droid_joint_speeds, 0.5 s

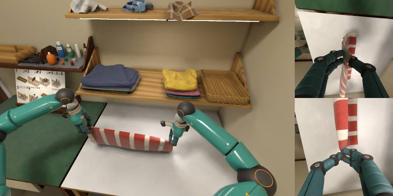R joints 106 82 -61 102 -77 90 -133, 530 -260 972, 11 14 -98, 99 -1 11, 0, tips 0 -10 145, 12 4 146, -12 3 146. L joints 113 72 -60 103 -78 94 59, 520 177 1000, 11 -14 -98, 99 0 11, 0, tips 0 10 146, 12 -6 147, -12 -6 147. Torso joints 385. Base. Camera 38 -206 1601, 79 12 -60, 14 -99 -1

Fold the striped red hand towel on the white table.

[-0.11, 0.09, 0.00, 0.20, 0.06, -0.06, 0.07, 1.00, 0.000, 0.000, 0.000, 0.000, 0.000, 0.000, 0.000, 0.000, 0.000, -0.07, 0.09, -0.05, 0.22, 0.07, -0.08, 0.10, 1.00, 0.000, 0.000, 0.000, 0.000, 0.000, 0.000, 0.000, 0.000, 0.000, -0.003, 0.000, 0.000, 0.000]
